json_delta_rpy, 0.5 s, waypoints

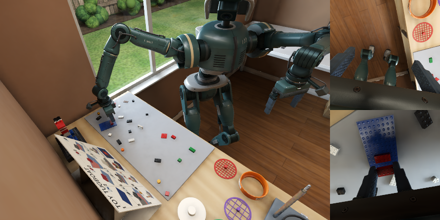R 38 -664 51, -8 5 -100, -96 -27 6, 31. L 475 21 311, 0 0 -100, 0 -100 0, 110. Base. Camera 851 -540 797, -71 18 -68, 28 96 -4

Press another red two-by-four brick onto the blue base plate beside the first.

{"right": {"position": {"x": 10.2, "y": -33.1, "z": -9.4}, "rotation": {"roll": 0.2, "pitch": 0.7, "yaw": -3.2}, "grip": 0.00}, "left": {"position": {"x": 0.1, "y": 0.0, "z": -0.1}}, "base": {"forward": -0.3, "left": 0.1, "turn_left": 0.0}}
